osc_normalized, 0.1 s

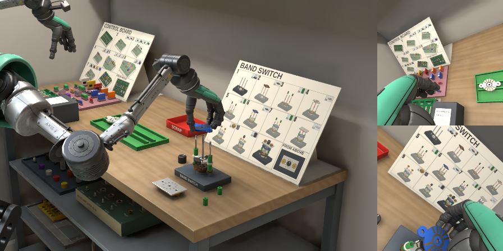R 343 -636 1004, 0 0 -100, 87 -49 0, 45, tips 15 17 124, 21 77 125, 4 77 125, -12 72 122, -28 74 109. L 506 -67 1127, 0 0 -100, -100 0 0, 96, tips 15 12 123, 21 -106 124, 4 -106 125, -13 -107 122, -28 -104 102. Base. Camera -989 -1151 1525, 87 36 -34, 39 -92 1

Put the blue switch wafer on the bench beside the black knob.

[0.091, 0.097, -0.013, 0.000, 0.000, 0.000, 0.37, 0.000, 0.000, 0.000, 0.000, 0.000, 0.000, 0.000, 0.000, 0.000, 0.000, 0.000, 0.000, 0.000, 0.000, 0.000, 0.000, 0.000, 0.000, 0.000, 0.000, 0.000, -1.00, 0.000, 0.000, 0.000, 0.000, 0.000, 0.000, 0.000, 0.000, 0.000, 0.000, 0.000, 0.000, 0.000, 0.000, 0.000, 0.000, 0.000, 0.000]
